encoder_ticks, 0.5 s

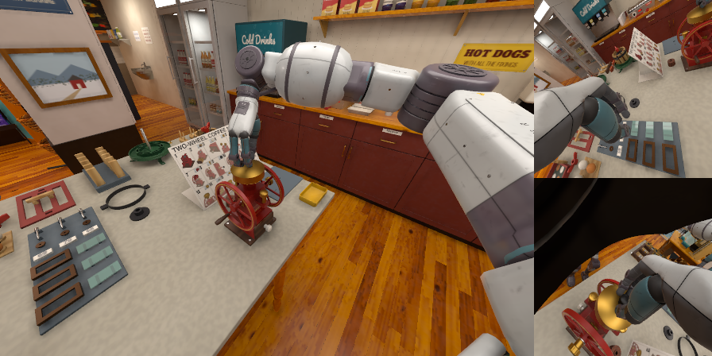R joints 128 43 -94 89 135 -94 -87, 669 -156 318, 0 -2 -100, -72 69 -1, 21, tips 21 37 153, 34 76 154, 9 81 154. L joints 109 80 -66 109 96 -69 -3, 662 424 338, 1 0 -100, -85 53 0, 13, tips 22 -41 154, 34 -75 155, 9 -75 155. Torso joints 450. Base. Head -22 37. Camera 211 -33 600, 74 -30 -61, -38 -93 0
3504,2533,975,3060,3584,980,1057,21,21,37,153,34,76,154,9,81,154,3285,2956,1301,3283,3138,1259,2015,13,22,-41,154,34,-75,155,9,-75,155,450,0,0,2048,1797,2472

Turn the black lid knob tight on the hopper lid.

3570,2678,906,3252,3426,1365,1663,0,25,70,141,32,61,149,8,65,147,3284,2954,1300,3280,3137,1259,2014,13,22,-41,154,34,-75,155,8,-75,155,450,0,0,2048,1798,2472
